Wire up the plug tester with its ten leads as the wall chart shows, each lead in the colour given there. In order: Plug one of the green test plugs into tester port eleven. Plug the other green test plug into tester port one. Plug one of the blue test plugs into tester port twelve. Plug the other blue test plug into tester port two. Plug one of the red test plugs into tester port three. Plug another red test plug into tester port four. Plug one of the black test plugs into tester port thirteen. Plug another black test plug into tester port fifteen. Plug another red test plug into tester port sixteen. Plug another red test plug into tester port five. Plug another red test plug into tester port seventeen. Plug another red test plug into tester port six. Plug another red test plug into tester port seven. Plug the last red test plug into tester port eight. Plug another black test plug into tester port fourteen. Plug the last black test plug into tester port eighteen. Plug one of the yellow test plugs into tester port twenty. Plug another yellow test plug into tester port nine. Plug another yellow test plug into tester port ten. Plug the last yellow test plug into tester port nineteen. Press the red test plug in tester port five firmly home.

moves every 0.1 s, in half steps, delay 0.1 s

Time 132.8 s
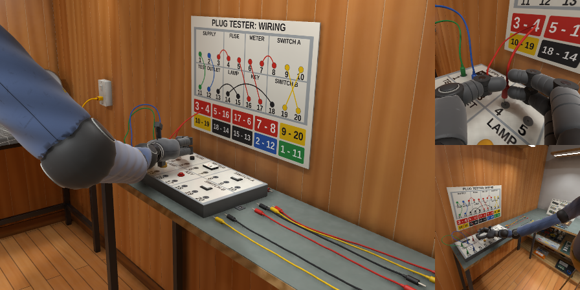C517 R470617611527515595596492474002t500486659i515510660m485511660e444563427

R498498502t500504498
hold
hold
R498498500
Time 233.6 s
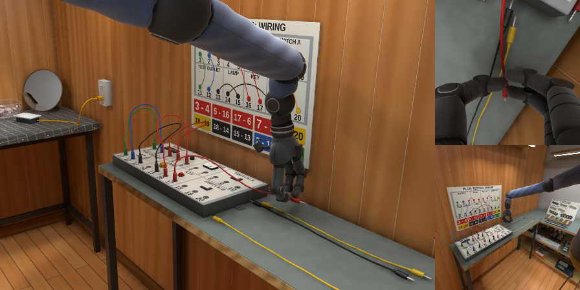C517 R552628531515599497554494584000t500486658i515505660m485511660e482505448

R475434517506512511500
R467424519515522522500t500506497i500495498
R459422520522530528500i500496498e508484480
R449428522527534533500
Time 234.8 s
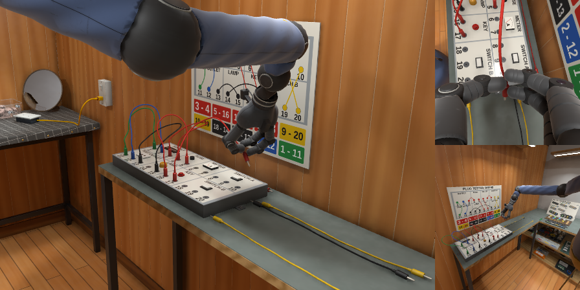C517 R518600548478582554591497542000t500487658i515504660m485511661e475522410

R425502542547518521500e434590434
R425508544549516519500
R426520550550514516500
R429536555550512516500
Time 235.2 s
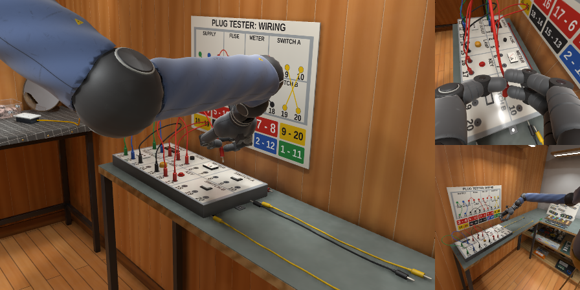C517 R503600557476557579595498531000t500487658i515504660m485511661e461540399

R444558558550508516500
R461576559546506513500
R472568573530506508500
R473548587e478538582
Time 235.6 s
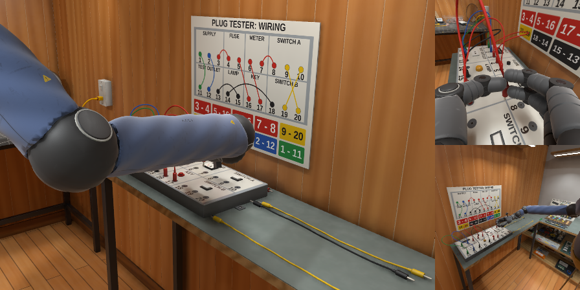C517 R493612570475527593597500526000t500487658i515504660m485511661e447558408

R476522593504502501500e495518578
R476510582e498512570
R480502561e497508554
R486500542e497502537
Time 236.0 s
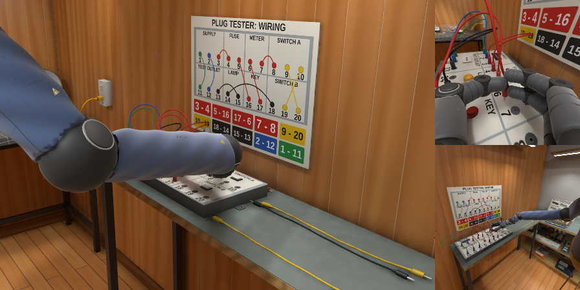C517 R488617589475523594597500525000t500487658i515504660m485511661e446561422

R492498522
hold
hold
hold
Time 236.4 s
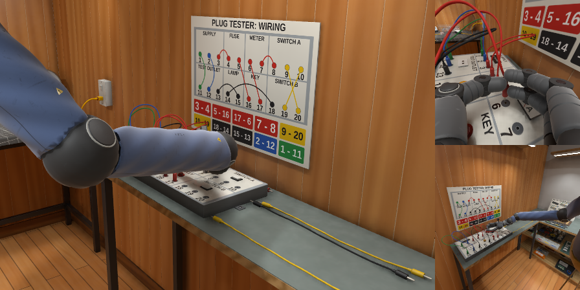C517 R487617592476523594597500525000t500487658i515504660m485511661e446561424

hold
hold
R498498502
hold
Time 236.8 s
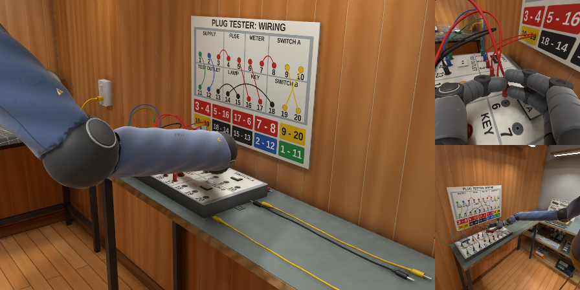C517 R487617592476523594597500525000t500487658i515504660m485511661e446561424

R498498500
hold
hold
hold
hold
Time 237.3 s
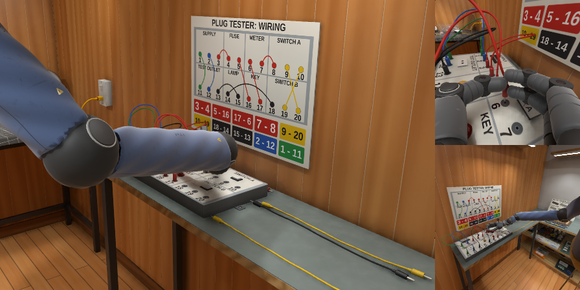C517 R487617592476523594597500525000t500487658i515504660m485511661e446561424

R499498496499502496500
R499498494499502494500
R497502496
R496504503
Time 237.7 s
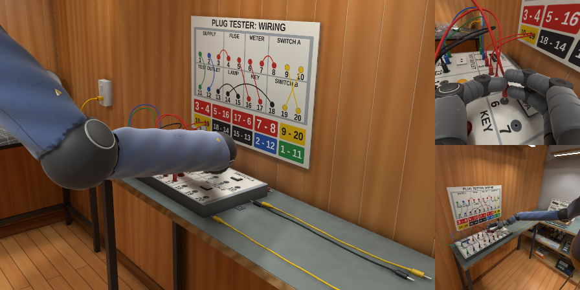C517 R487618591477525594597498524000t500487658i515504660m485511661e446561423

R495506507
R497504507
R496504503
R498504500
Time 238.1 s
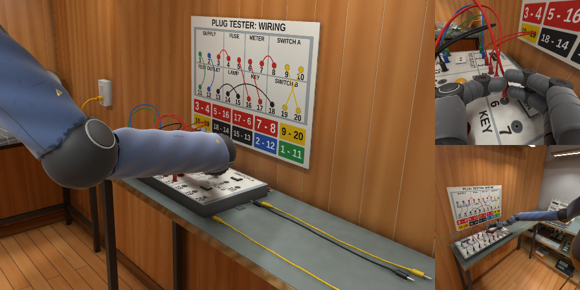C517 R487619592477524594597498524000t500487658i515504660m485511661e445562424

R498506500
R498506500
hold
hold
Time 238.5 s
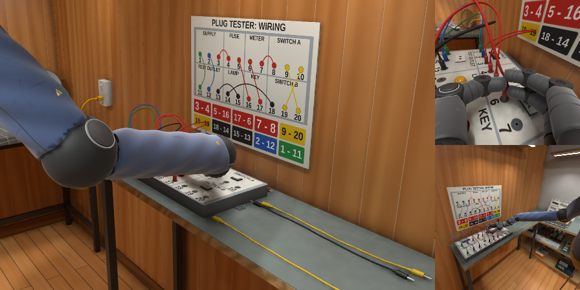C517 R487620592477524594597498524000t500487658i515503659m485511661e445562425

hold
hold
hold
hold
R498504500t500507496i500495497m500492495
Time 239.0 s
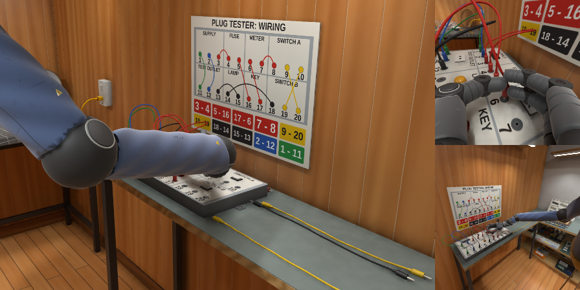C517 R487621592477524594597498524000t500487658i515503659m485511661e445562425

R498510498t500510494i500493496m500490494
R498512498i500493496m500489494
R498510500t500511494
R498514500i500493496
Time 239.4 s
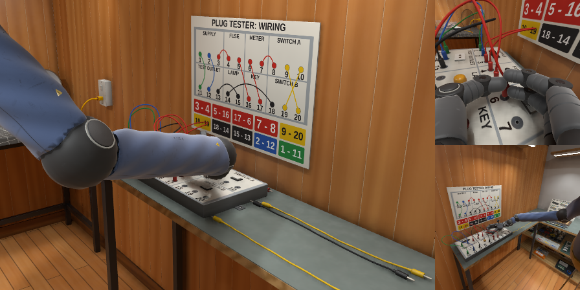C517 R487622592477524594597498524000t500488658i515503659m485511661e445562426

R498518500
R498520498
R498522498
R498520500
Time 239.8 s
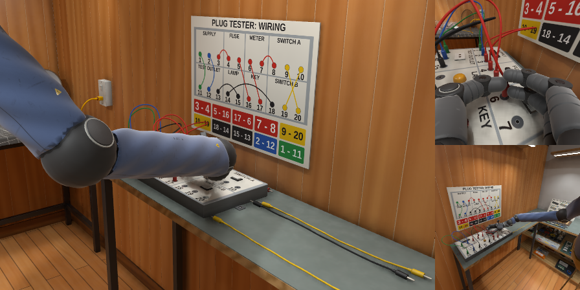C517 R487623592477524594597498524000t500487658i515503659m485511661e445562427

R498514500
R498508500
R498502500
R498500500
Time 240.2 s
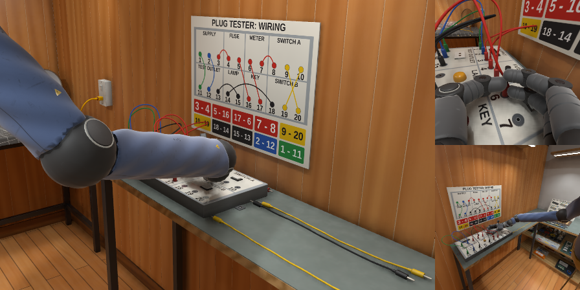C517 R487623592477525594597498524000t500487658i515503659m485511662e445562426

hold
hold
Rt500508497i500497499m500492497
Rt500490510i500517511m500511508
Rt500467517i500539517m500530513
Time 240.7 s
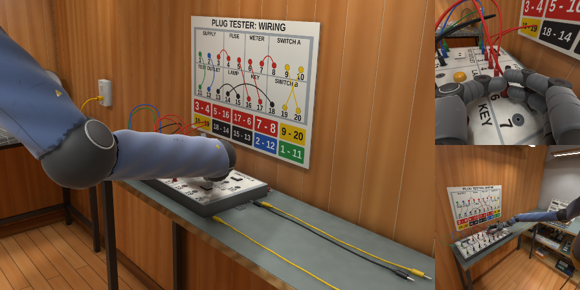C517 R487623592477525594597498524000t500487659i515503660m485511662e445562426

Rt500460516i500548515m500540513
Rt500465508i500536507
Rt500484502i500519502m500525504
Rm500522502
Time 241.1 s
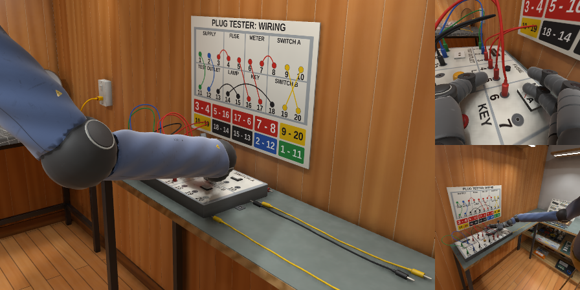C517 R487623592477524594597497524083t500445677i515553678m485547677e445562426

Rm500519502
Rm500513501
Rt500499500m500506500
Rm500494500
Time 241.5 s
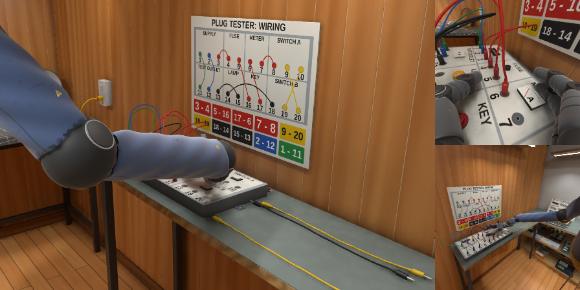C517 R488624592477525594597498524094t500444677i515555678m485566679e445562426

Rm500490500
hold
Rm500494500
Rm500494500
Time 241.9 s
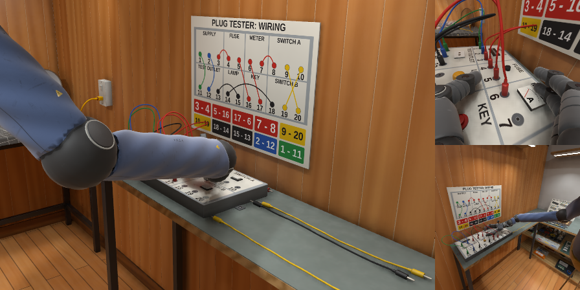C517 R488623592477524594597497524091t500443677i515555678m485558678e445562426

Rm500493500
hold
Rm500493499
R496498501m500493499
Re485514515
R498500500m500495500e472524524
Re467528527
Re469524529
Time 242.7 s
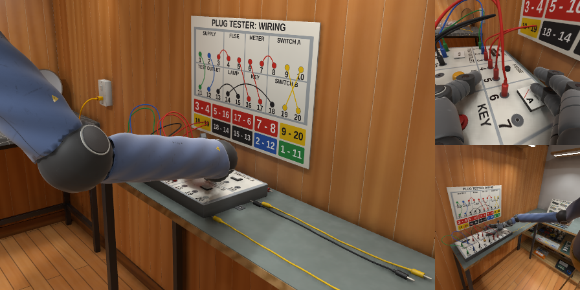C517 R488623592477524594597497524089t500443677i515555678m485553677e440566429

Re469522531
R498500500498500500500m500499501e470520533
Re470520535
Rm500500501e471518537
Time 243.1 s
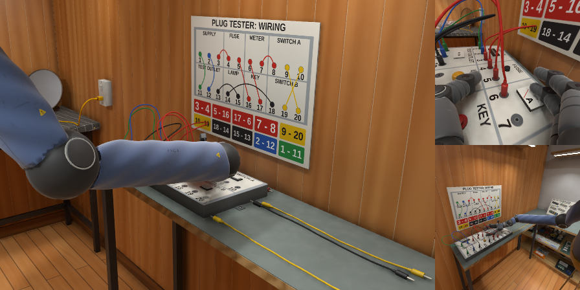C517 R487623592477525594597497524089t500443677i515555678m485553678e433572434

R500500500m500501500e476514533
R500500498e488506521
R499496496m500502500e499498506
R502492489m500502500
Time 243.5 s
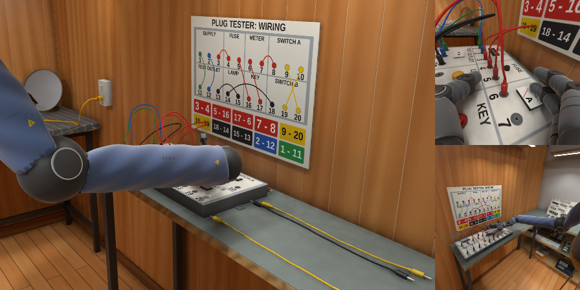C517 R487623592477525594597497525089t500443677i515555678m485554678e429574438

R505486483m500502500
R505480476
R500470469
R491462453
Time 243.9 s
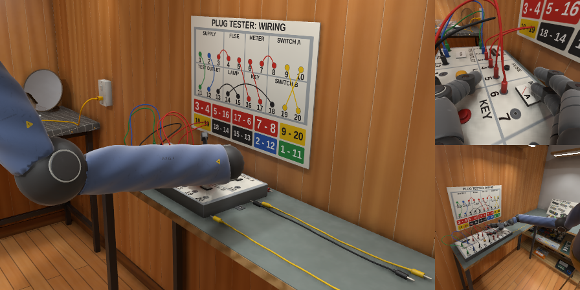C517 R489621588477525594597498524090t500443677i515555678m485555678e429575433

R483458444500506498500e476516429
R485464456496522493500e449526410
R486474472494538489500e420540416
R487478484491546487500e398548439
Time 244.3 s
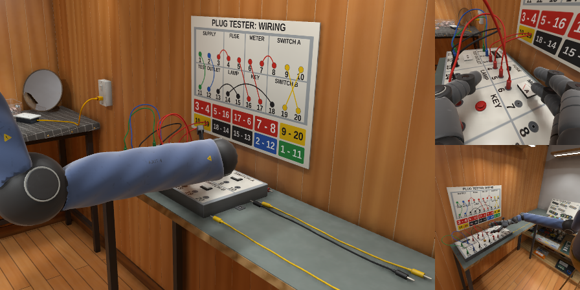C517 R487614578488528595599495514090t500443677i515555678m485555678e418580416

R490480490489550488500e391548463
R492482491485550489500
R496482491484550491500
R498482490480550492500
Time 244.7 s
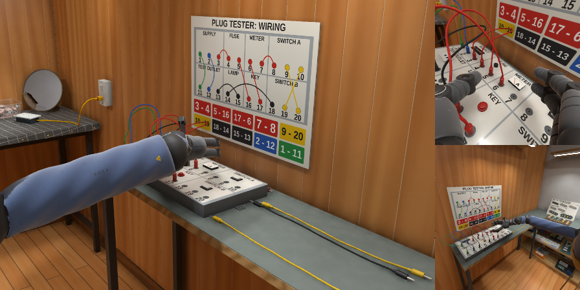C517 R486610575522537590597486482090t500443677i515555678m485555678e397589411

R498482492476550495500
R498480492475548497500
R498482492473546499500e460516553
R499482494472542502500e491506555
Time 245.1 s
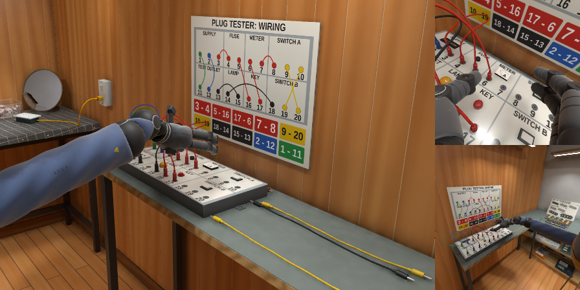C517 R487607572550549571586478454090t500443677i515556678m485555678e384594418

R501484496472536504500e521498555
R504484497475532505500e551488551
R502488498475528509500e581478547
R502486500475526509500e613464546
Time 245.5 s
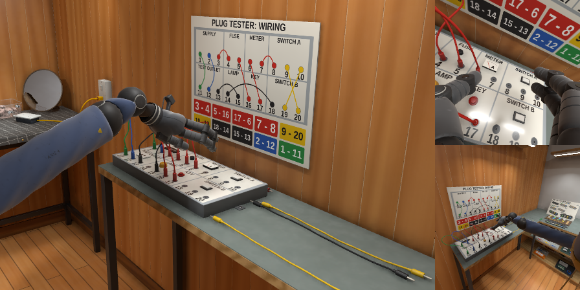C517 R488604570562562548575471440090t500443677i515556678m485555678e392592427

R504486499475524509500e636448546
R506486499476520511500e644436544
R506486499476518513500
R506486499476516513500
